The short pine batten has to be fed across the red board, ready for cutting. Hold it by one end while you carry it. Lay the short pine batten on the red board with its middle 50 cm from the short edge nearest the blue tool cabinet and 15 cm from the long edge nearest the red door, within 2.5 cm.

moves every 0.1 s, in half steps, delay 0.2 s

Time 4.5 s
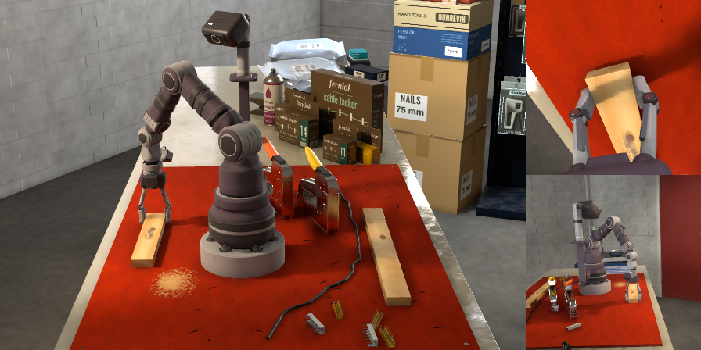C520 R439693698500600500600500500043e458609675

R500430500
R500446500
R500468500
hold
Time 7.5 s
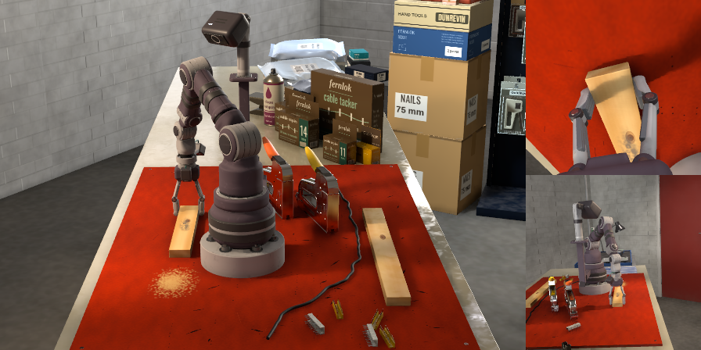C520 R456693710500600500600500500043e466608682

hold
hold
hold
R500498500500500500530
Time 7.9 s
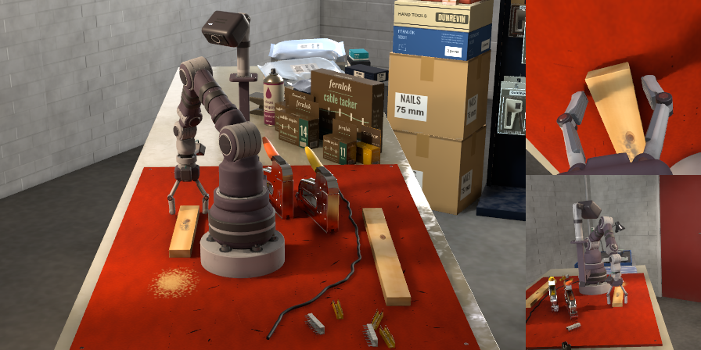C520 R456693710500600500600500500062e466608682

R500480500
R500456500
R500424500
R500402500
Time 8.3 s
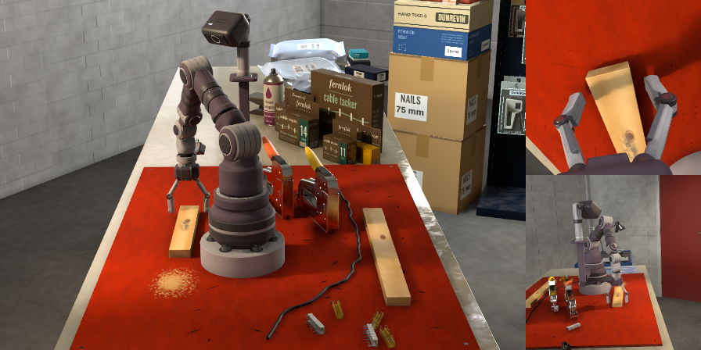C520 R456692710500600500600500500071e466608682

R500396500
R500404500
R500430500
hold
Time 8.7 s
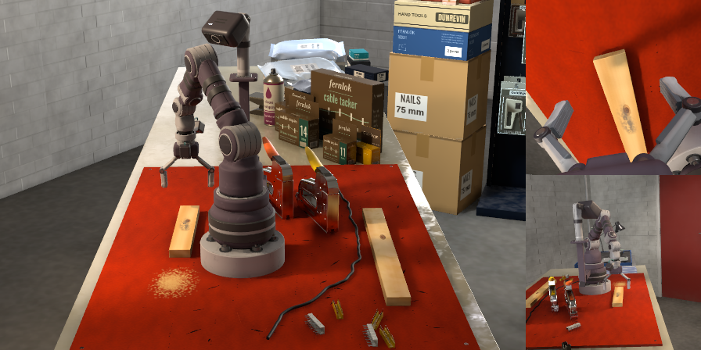C520 R456678710500600500600500500092e469600677

R501482498
hold
hold
R500500500
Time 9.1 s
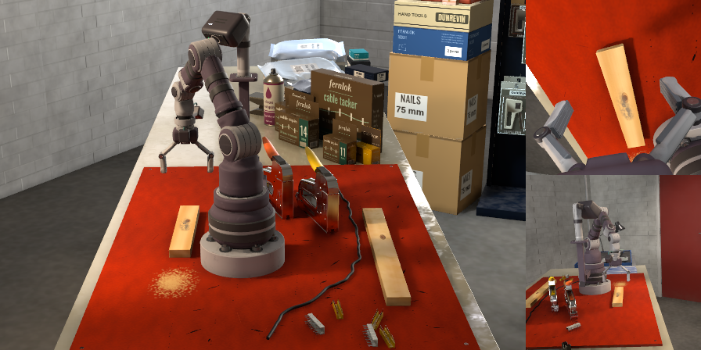C520 R456671710500600500600500500092e471597673

hold
hold
hold
hold
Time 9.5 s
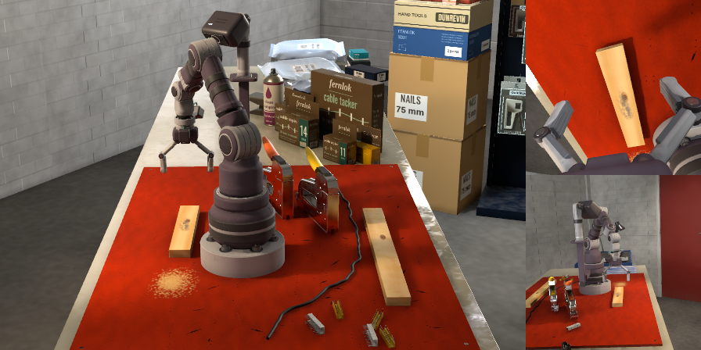C520 R456671709500600500600500500092e471597673

hold
hold
hold
hold
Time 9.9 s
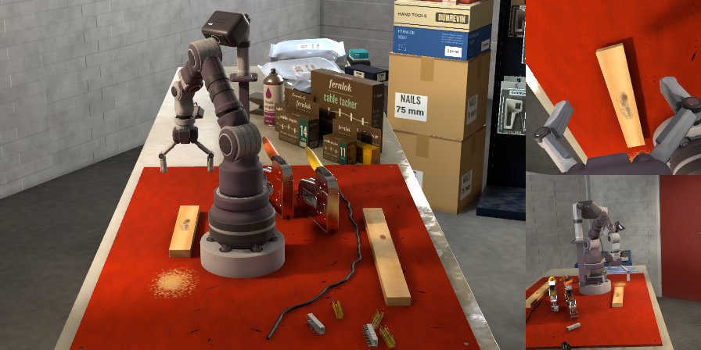C520 R456671709500600500600500500092e471597673

done
